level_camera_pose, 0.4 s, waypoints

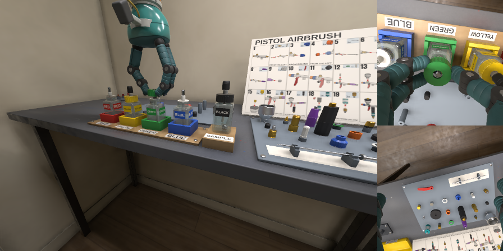R 245 -138 55, 0 100 0, -83 0 56, 126, tips 0 -75 146, 12 74 147, -12 74 147. L -83 21 306, -1 100 -1, -96 0 29, 23, tips 0 19 145, 12 -19 147, -12 -21 147. Base. Head 34 20. Camera 121, 0 35 94, 100 0 0
R561465264500600500417500556126t500500500i500500500m500500500 L479505327499600499404500529023t500500500i500500500m500500500 B500500500 E500500

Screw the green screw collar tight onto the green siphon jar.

L479507327499600499404500529008t500480491i500516494m500518494
